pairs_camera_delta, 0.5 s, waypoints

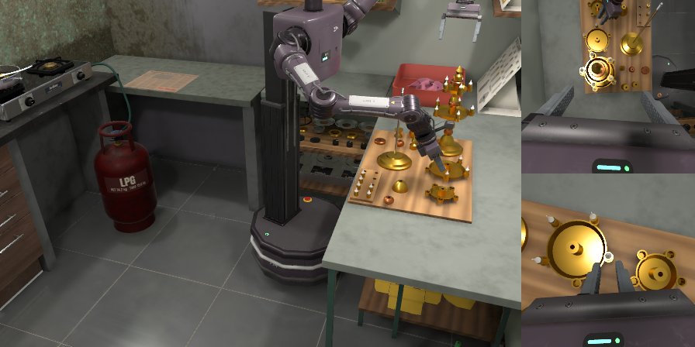R 651 -28 1747, 53 73 42, -3 51 -86, 24. L 745 -514 1827, -13 97 21, -89 -21 41, 110. Base. Camera 1763, -4 -86 -51

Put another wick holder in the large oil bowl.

R: position x=-127 y=-27 z=+4 rotation rx=+0.1 ry=-0.1 rz=+0.1 grip=+6 | L: position x=-1 y=+0 z=-1 rotation rx=+0.0 ry=+0.0 rz=-0.1
